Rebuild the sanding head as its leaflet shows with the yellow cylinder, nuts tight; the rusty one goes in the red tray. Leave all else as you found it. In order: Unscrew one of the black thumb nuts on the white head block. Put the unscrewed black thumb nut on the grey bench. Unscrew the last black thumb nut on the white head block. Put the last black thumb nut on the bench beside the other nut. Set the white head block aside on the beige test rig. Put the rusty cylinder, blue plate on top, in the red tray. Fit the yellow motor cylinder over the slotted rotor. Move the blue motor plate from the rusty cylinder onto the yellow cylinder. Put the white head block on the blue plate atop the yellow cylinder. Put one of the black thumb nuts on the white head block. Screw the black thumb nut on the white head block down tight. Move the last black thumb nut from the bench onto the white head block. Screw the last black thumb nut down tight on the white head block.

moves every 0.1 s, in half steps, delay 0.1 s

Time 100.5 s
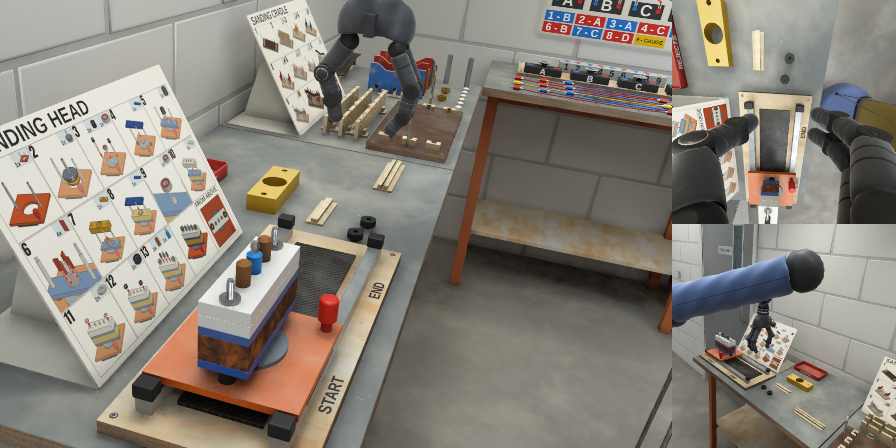C526 R514576484500600501596500472068t500454677i515544678m485545678e586468560

R459500376e400478435
R457498374e401480429
R457498374e404484424
R457496374e407488419
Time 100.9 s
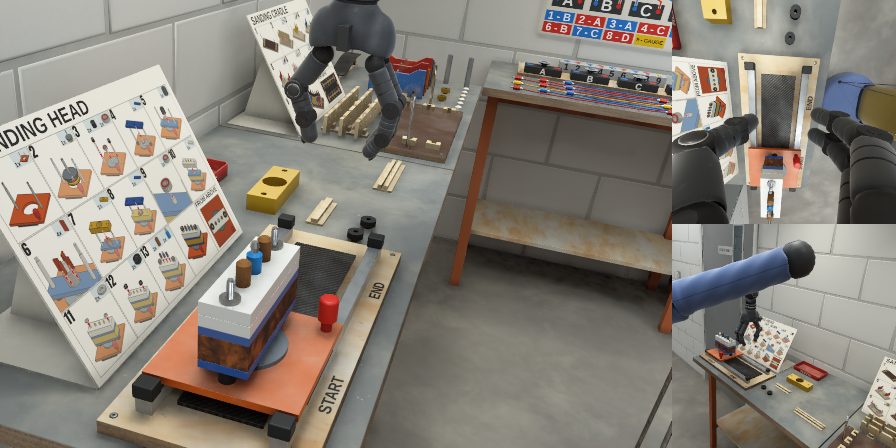C526 R505576459500600501596500472068t500454677i515544678m485545678e564462543

R458498376e411494419
R458498376e414496414
R457498374e417496409
R457498374e423500404
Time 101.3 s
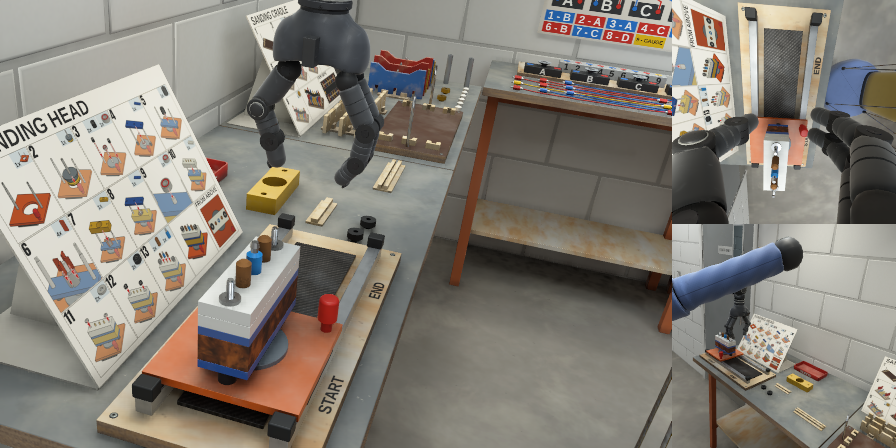C526 R495576433500600501596500472068t500454677i515544678m485545678e544459523

R458498378e429502405
R462504387e436510411
R467512403e447514421
R477532429e455526444
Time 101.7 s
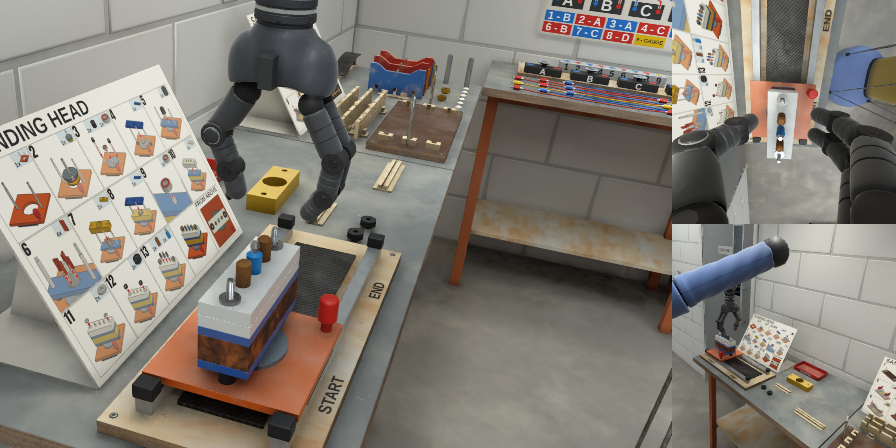C526 R487578410500600501596500472068t500454677i515544678m485545678e531460503

R486552454e462538465
R494572479e468550486
R498578492e475554497
R502562500e482546502
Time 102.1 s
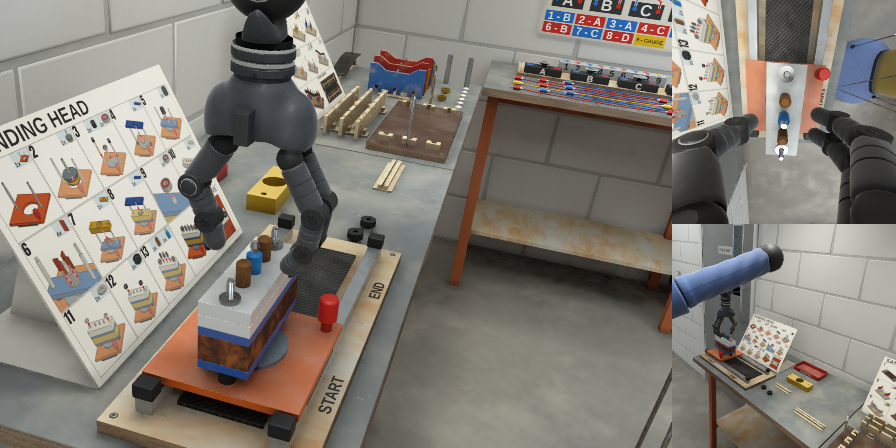C526 R484591404500600500596500472068t500454677i515544678m485545678e524468497

R504540499e489532504
R504518497e495518503
R504506497e498510502
R502500498
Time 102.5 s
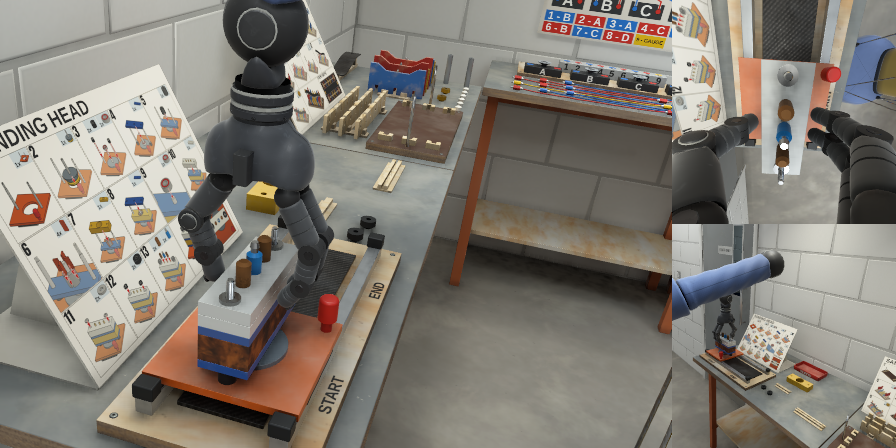C526 R485597404500600500596500472068t500454677i515544678m485545678e522472497

hold
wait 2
Rt500504500i500496500m500496500
Rt500512500i500488500m500488500
Rt500509499i500493499m500493499
